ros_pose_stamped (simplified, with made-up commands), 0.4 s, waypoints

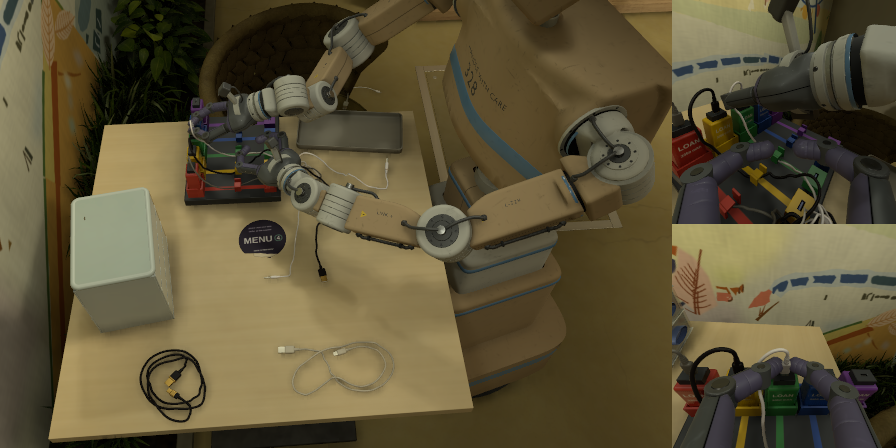R 640 -264 122, 85 -32 -41, -33 -94 5, 3, tips 0 -8 144, 0 12 146. L 536 -182 120, 29 -93 -21, -93 -32 15, 16, tips 0 16 130, 0 -17 131. Base. Camera 685 729 1124, -20 -53 -82, -94 34 1
right_pose: {position: {x: 0.6402, y: -0.2642, z: 0.1216}, orientation: {x: 0.830, y: -0.125, z: 0.532, w: 0.113}}
right_gripper: {position: 0.0033}
right_thumb: {thumb_x: 0.0000, thumb_y: -0.0084, thumb_z: 0.1439}
right_index: {index_x: 0.0000, index_y: 0.0115, index_z: 0.1465}
left_pose: {position: {x: 0.5360, y: -0.1825, z: 0.1205}, orientation: {x: 0.660, y: -0.412, z: 0.474, w: 0.413}}
left_gripper: {position: 0.0163}
left_thumb: {thumb_x: 0.0000, thumb_y: 0.0164, thumb_z: 0.1303}
left_index: {index_x: 0.0000, index_y: -0.0165, index_z: 0.1306}
base: {forward: 0.0000, left: 0.0000, turn_left: 0.000}

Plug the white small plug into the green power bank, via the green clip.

right_pose: {position: {x: 0.6389, y: -0.2646, z: 0.1106}, orientation: {x: 0.832, y: -0.124, z: 0.529, w: 0.115}}
right_gripper: {position: 0.0000}
right_thumb: {thumb_x: 0.0000, thumb_y: 0.0258, thumb_z: 0.1185}
right_index: {index_x: 0.0000, index_y: -0.0390, index_z: 0.1014}
left_pose: {position: {x: 0.5355, y: -0.1823, z: 0.1205}, orientation: {x: 0.660, y: -0.412, z: 0.474, w: 0.413}}
left_gripper: {position: 0.0162}
left_thumb: {thumb_x: 0.0000, thumb_y: 0.0162, thumb_z: 0.1303}
left_index: {index_x: 0.0000, index_y: -0.0171, index_z: 0.1309}
base: {forward: 0.0000, left: -0.0001, turn_left: 0.000}
